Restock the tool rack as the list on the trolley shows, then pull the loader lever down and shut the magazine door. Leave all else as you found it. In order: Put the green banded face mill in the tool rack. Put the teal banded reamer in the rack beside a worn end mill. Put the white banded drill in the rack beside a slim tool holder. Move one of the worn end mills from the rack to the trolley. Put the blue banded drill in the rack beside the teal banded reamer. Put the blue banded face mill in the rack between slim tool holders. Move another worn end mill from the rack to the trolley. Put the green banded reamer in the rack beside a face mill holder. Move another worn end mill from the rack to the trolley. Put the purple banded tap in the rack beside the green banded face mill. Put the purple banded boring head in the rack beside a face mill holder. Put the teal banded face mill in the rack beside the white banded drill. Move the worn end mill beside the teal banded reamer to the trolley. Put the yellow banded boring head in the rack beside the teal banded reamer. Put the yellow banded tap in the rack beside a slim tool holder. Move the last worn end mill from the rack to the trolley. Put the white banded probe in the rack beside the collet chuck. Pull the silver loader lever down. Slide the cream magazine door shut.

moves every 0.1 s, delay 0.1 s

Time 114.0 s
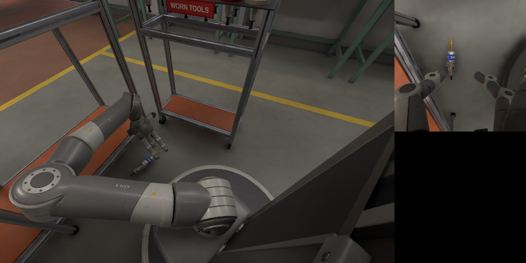C552 R431682374500600500576500435061t500457676i530624657m500541678r470622659e418592279 E460552

R500520500e500520500
R500519500e500520500
R500520500e500520500
R500520500e500520500
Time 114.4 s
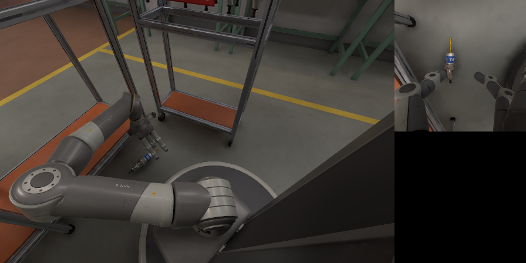C552 R431682374500600500576500435061t500457676i530624657m500541678r470622659e418592279 E460552

R500520500e500520500
R500519500e500520500
R500519500e500520500
R500518500e500519499
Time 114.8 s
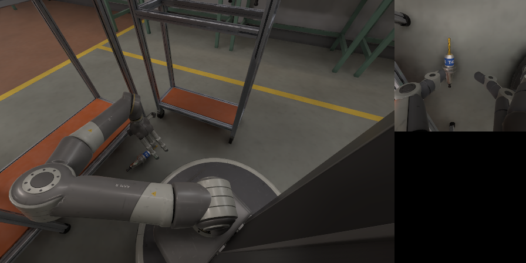C552 R431682374500600500576500435061t500457676i530624657m500541678r470622659e418592279 E460552

R500516500e501517499
R500512500e501515499
R500508500e500510499
hold
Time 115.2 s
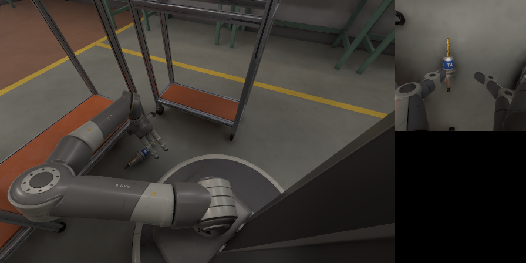C552 R431680374500600500576500435061t500457676i530624657m500541678r470622659e418591279 E460552

hold
hold
hold
R498505501497500503500
R495510503494500506500
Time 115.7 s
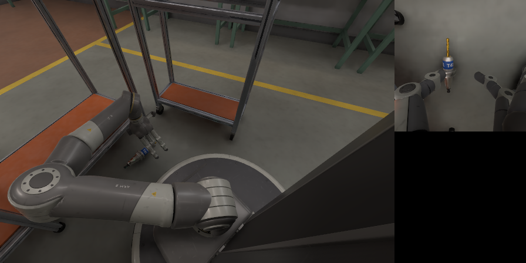C552 R431680374500600500576500435061t500457676i530624657m500541678r470622659e418591279 E460552

R492515506489500509500
R488520508485500512500
R487524509483500515500
R486526509482500516500
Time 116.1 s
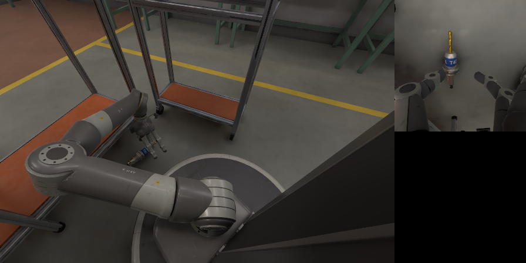C552 R427687376488598485576499435061t500457676i530624657m500541678r470622659e420587295 E460552

R488526508484501516500e518508560
R490528507486501513500
R494534504492500508500
R497538502
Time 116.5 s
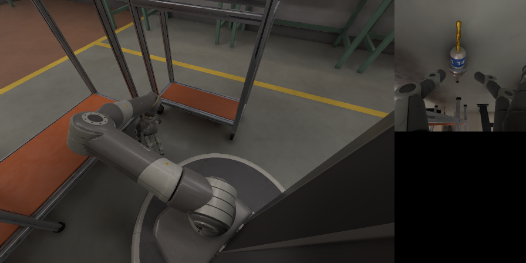C552 R421698379468587462575499434062t500457676i530624657m500541678r470622659e428590320 E460552

R498532500
R500521500t500504500m500496500r500502498
R500510500t500512500m500488500
Rm500488500
